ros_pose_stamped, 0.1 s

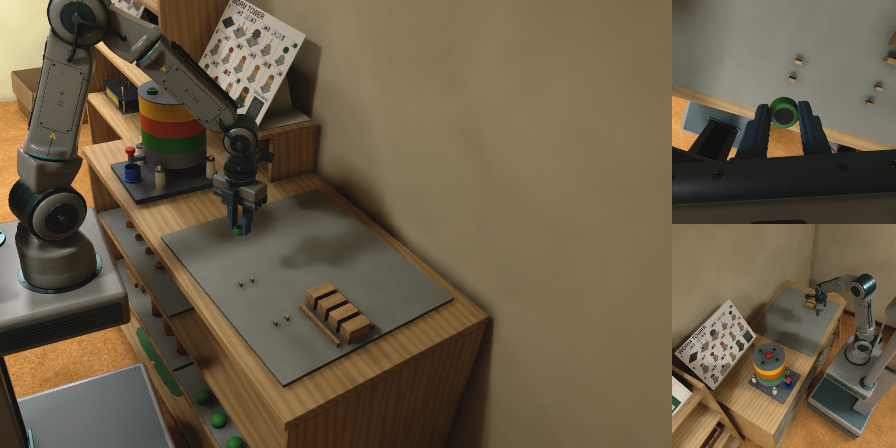R 427 -92 168, 1 -1 -100, 53 -85 1, 26. Camera 21 -1099 942, 45 69 -57, 87 -48 11
pose: {position: {x: 0.4272, y: -0.0916, z: 0.1684}, orientation: {x: 0.962, y: 0.273, z: 0.002, w: 0.005}}
gripper: {position: 0.0259}

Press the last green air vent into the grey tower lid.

pose: {position: {x: 0.4305, y: -0.0368, z: 0.1878}, orientation: {x: 0.958, y: 0.286, z: 0.000, w: 0.000}}
gripper: {position: 0.0140}
